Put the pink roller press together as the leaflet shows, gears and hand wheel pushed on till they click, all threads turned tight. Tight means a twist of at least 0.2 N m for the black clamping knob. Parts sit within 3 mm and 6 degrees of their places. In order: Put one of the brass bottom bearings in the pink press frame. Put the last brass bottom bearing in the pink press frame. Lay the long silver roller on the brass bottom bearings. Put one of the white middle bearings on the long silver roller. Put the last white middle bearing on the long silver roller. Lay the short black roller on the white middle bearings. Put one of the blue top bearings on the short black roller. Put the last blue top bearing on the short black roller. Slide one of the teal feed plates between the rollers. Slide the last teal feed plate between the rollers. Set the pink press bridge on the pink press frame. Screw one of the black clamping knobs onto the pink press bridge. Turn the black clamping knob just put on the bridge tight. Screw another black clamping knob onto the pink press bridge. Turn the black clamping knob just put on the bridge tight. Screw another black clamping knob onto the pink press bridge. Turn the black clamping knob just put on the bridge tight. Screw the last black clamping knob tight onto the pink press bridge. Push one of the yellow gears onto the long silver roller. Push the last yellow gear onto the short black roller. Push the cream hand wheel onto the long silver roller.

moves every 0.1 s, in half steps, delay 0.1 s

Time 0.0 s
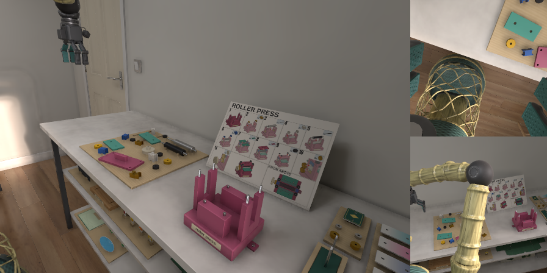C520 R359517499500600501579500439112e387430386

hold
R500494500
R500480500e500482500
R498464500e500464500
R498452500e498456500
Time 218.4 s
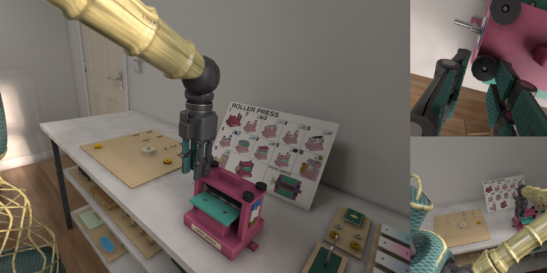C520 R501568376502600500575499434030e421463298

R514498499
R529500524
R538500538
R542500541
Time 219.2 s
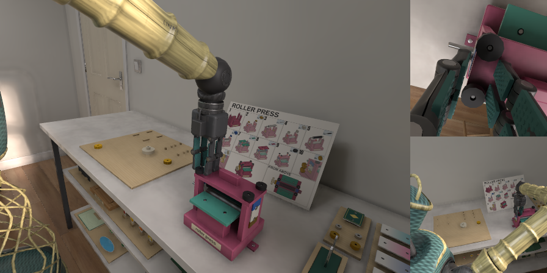C520 R508568383500600500575500434030e427465307

R462496466e475494458
R460496463e473496456
R476498470e480502467
R495498480
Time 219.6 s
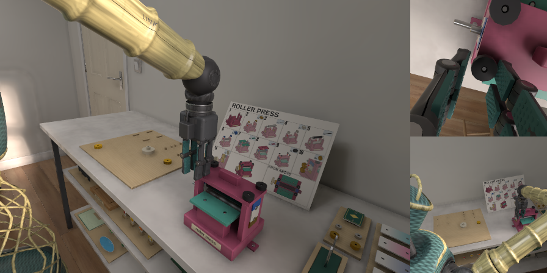C520 R501568376502600500575499434029e421464298

R514498499
R529500524
R538500536
R540500541
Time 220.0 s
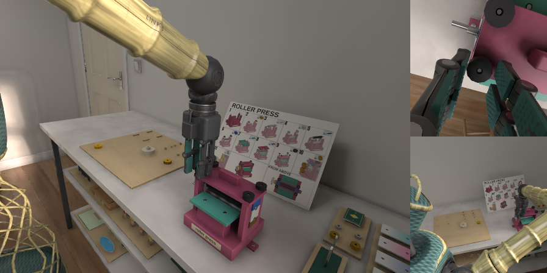C520 R504568378500600500575500434030e423464300

R524500534e520504533
R507498522e509500515
R486500499e495496492
R476498474e482496469
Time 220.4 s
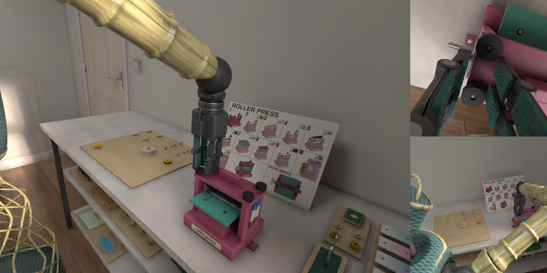C520 R507568383501600500575500434029e426464306

R478498473e484500469
R491498485
hold
R500500502498500500485
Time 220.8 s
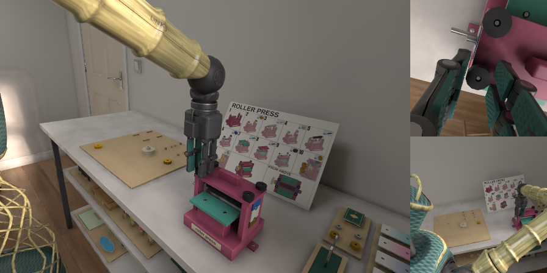C520 R504568379501600500575499434029e424464302

hold
R498498502500500500500
hold
hold
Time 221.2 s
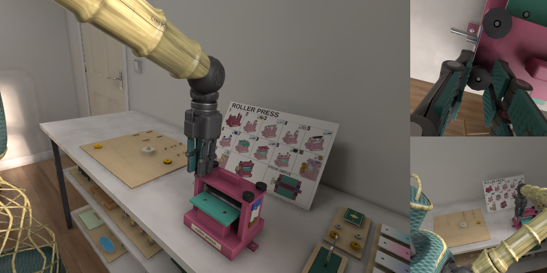C520 R504568379501600500575499434023e424464302

hold
R500498500500542500500
R500498500500584500500e497476520
R500498502500600500500
R500498500500602500500e496468530
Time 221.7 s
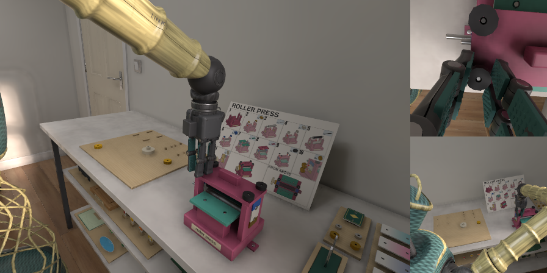C520 R504568379501600500551500414022e424461304

R500498500500602500500
R500498500500596500500e496468532
R500498500498560500500
R500498500498524500500
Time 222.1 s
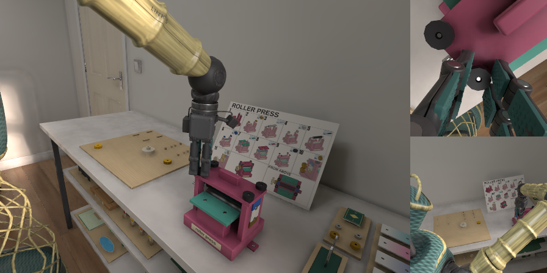C520 R504568379500600501480501402023e423454311

hold
hold
R500498500500504500513
R500496500
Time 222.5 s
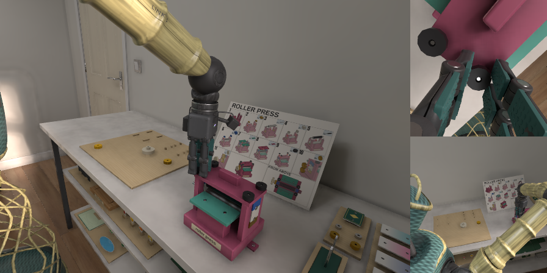C520 R504568379500600500471500404023e423453312

hold
hold
hold
hold
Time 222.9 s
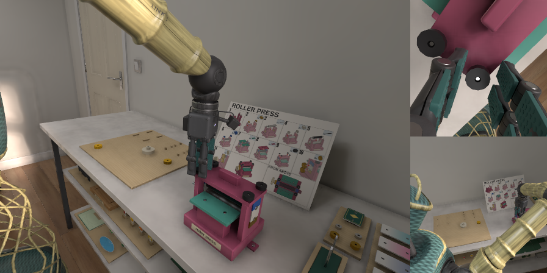C520 R504567379500600500470500405036e423453312

hold
R498486502500498500500
R498470506500496498522
R491460521500484498500
R484462537500470498500e494490502
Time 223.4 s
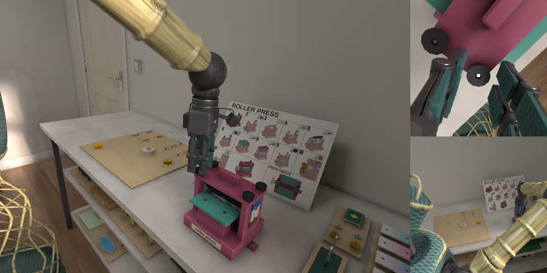C520 R504564379501600500471500404037e422451312

R474478559500454496500e502498506
R465492578500438496500e507502514
R458502594500424496500e515508523
R454508603502414494500e520514525
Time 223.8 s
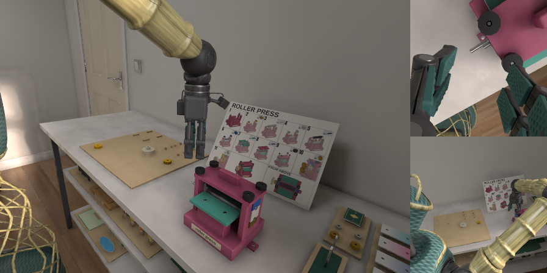C520 R499559392503600501505501400058e421450314

R451520609504410494500e526522528
R449532609506412494500e532532532
R451544609506412496500e538542534
R451552609508410498500e544552539
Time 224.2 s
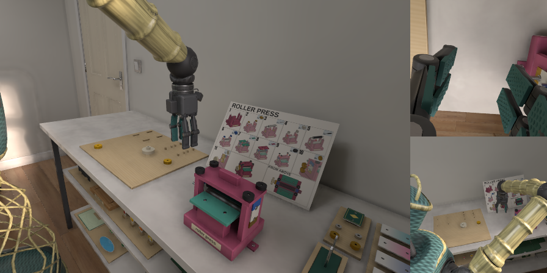C520 R488563415506600506566500425058e427454321

R451558609510410499500e545558545
R449558607510412499500e545562553
R454552599508418498500e541560553
R460550590508428498500e535556552
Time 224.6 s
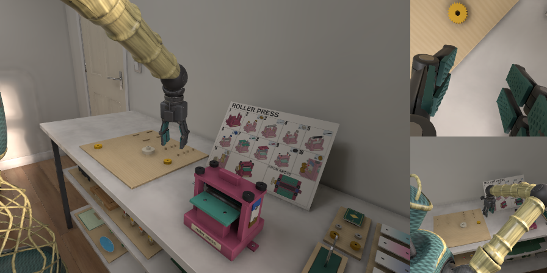C520 R477575439501599513599501485058e437466331

R468552570506444498500e529552546
R477554547504462498500e524550536
R489548523504480500500e515534521
R496536508e507520508
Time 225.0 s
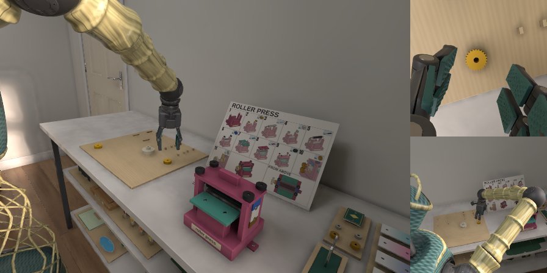C520 R470587455496599515596500529058e443477342

R500518502502498500500e504512502
Re502504500
hold
hold
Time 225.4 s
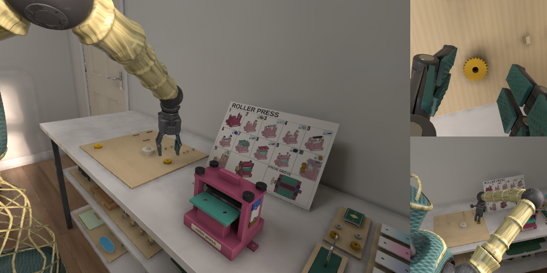C520 R470592456495598516595500533058e444480344

hold
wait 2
R500500498
hold
hold
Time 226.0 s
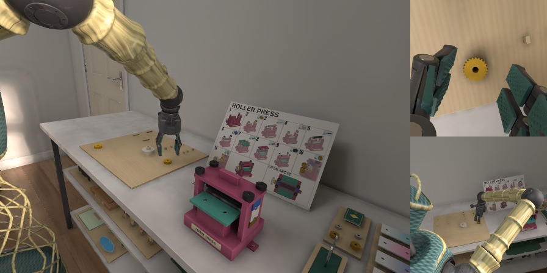C520 R470592456495598517595500532058e444480343

hold
R498510500500502500485
R496524500
R496534500
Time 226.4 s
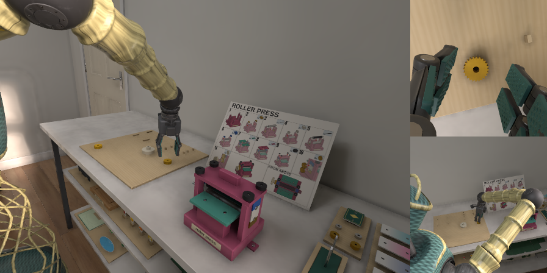C520 R470594456495598517595500531043e445481344

R498538500e508524506
R500532500
R500524500
R498512500
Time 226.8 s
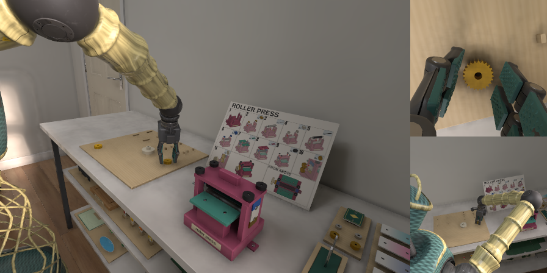C520 R470601455495598517595500531043e446485345

hold
hold
R500500500498500500472
hold
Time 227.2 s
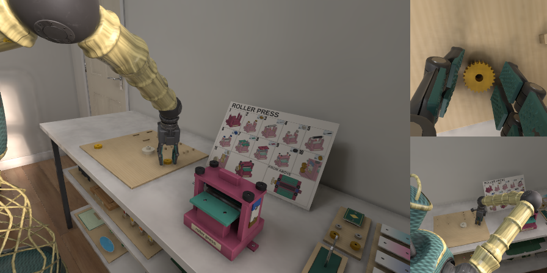C520 R469602455495599516595500531040e446485346

hold
hold
hold
hold
R500486500
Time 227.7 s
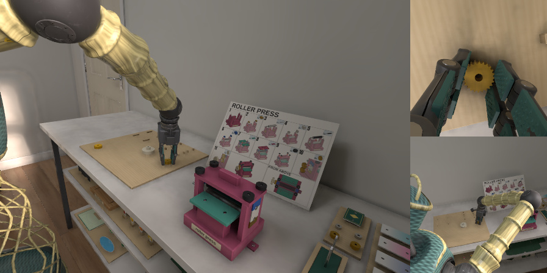C520 R470602455495599516595500531029e446485346

R500470498
R501454488492496494500e488464497
R503450476481494487500e483446513
R509462456465490478500e477426541
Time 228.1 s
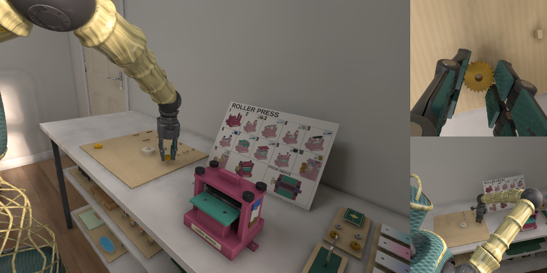C520 R470595453498599512594498533029e445481345

R514482437452484469500e474418571
R519490425442482462500e468418592
R519490419438482460500e465426606
R519488417436482458500e463440614
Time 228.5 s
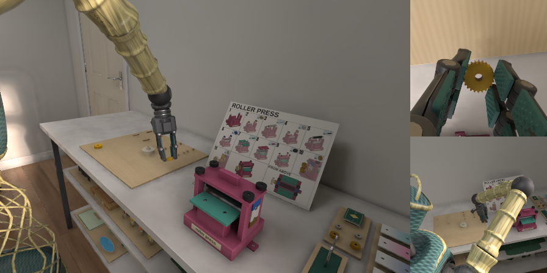C520 R473591439522595478588490546029e439464357

R519488417436482458500e464456622
R519488419434482458500e464470626
R521488421436480458500e468492628
R525492425442482460500e477514617
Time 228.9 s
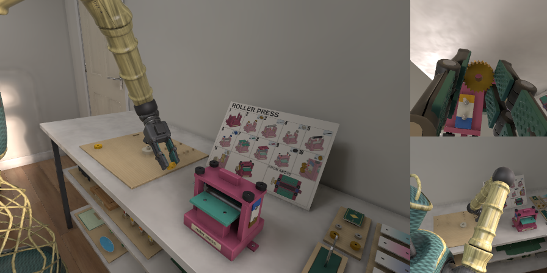C520 R477589421553564445577490562029e432454381

R532498432448484465500e486532601
R540506442458488471500e495546582
R541510452465490478500e502550562
R532508466477492485500e506540540
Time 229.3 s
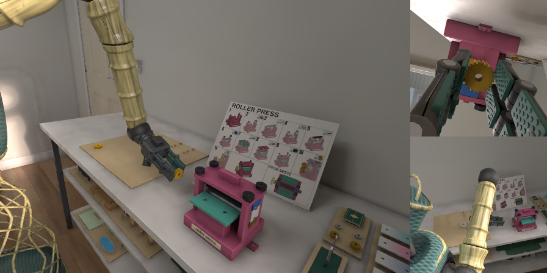C520 R485589407570528435569497573029e428460402

R519508479487496489500e505528522
R511504491
hold
R500498500498500500500
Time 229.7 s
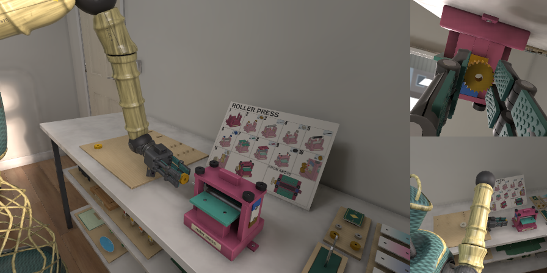C520 R489590403574517435566499575029e429466408

hold
R502500498
R509498491
R517496483500500502500
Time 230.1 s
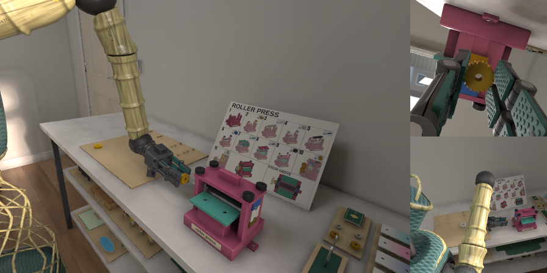C520 R490590402574517434567500575029e429466408

R523494479
R525494478e507496478
R519498481
R513500487
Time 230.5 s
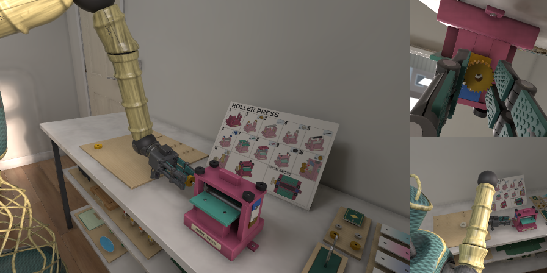C520 R494589398573518434567500575029e430465405

R508498493
R506498494
R504500496
hold
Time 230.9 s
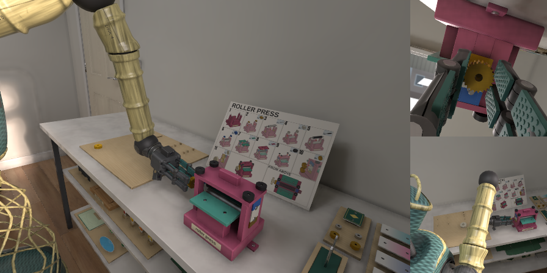C520 R496589396574518435566500575029e431465404

hold
hold
hold
R508500493
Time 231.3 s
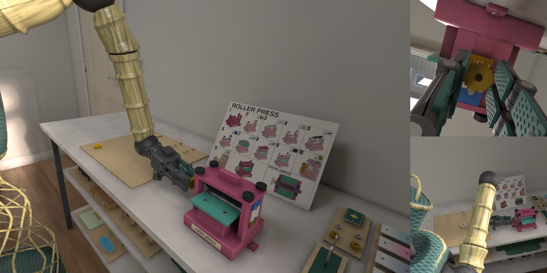C520 R496589396574518435566500575029e431465404

R517500485
R521500481e507500482
R523500479e509502481
R521500481e507500484
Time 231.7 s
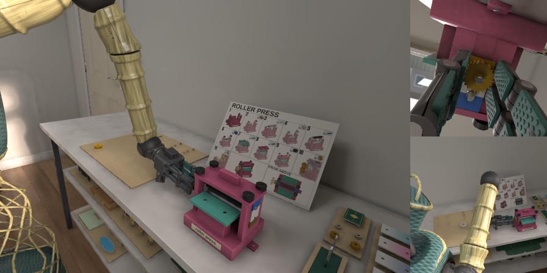C520 R501589392573518434567500575029e432466401

R517498485
R511498489
R509498491
hold
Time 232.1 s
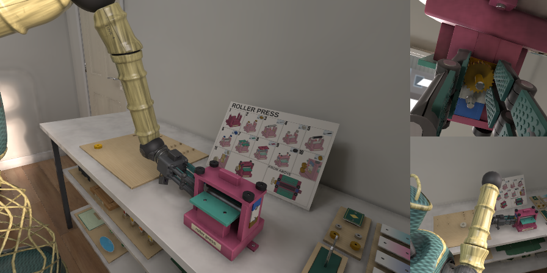C520 R503589390574518435566500575029e433466399

R508500493
hold
R509500491
R508500493
R504500496500500500500
R500500500
R496500502
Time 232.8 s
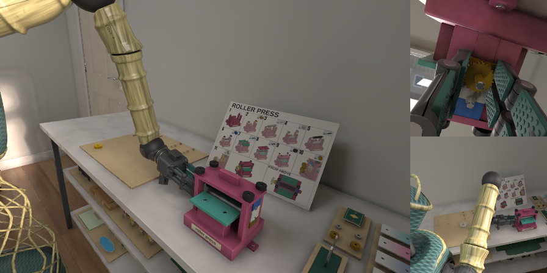C520 R503589391574518435566500575029e433466400

R492500505
hold
hold
hold
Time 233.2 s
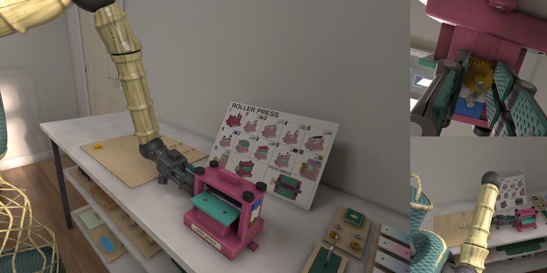C520 R502589391574518435566500575029e432466400

R498500500
R500500498
hold
R502500498500500500515
hold
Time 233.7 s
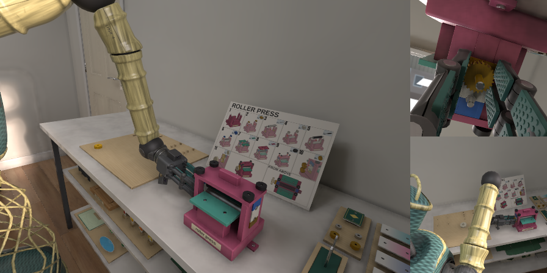C520 R502589391574518435566500575029e432466400

R500500500
hold
hold
hold
R489498511e500498500
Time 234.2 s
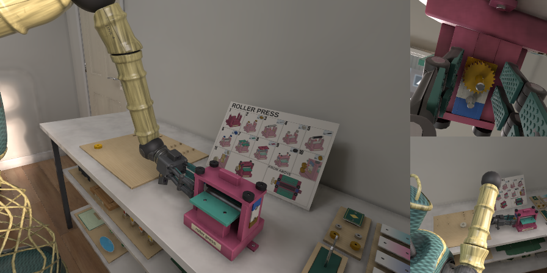C520 R502589391574518435566500575044e432466400

R472498524500500502514e496496508
R449498543502498504500e487490521
R428496560503496508500e478478525
R409492573511494523500e472452504
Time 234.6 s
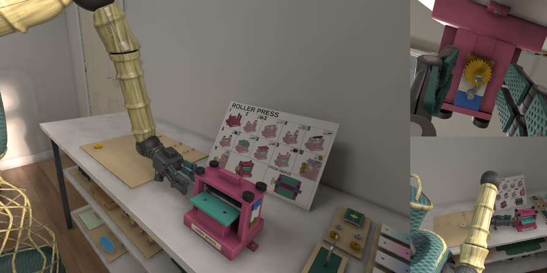C520 R496589396574519435566501575059e431465402

R397490578518490537500e469430476
R389486579521486545500e471424454
R387486581521486549500e478432441
R389488583521486549500e484446437
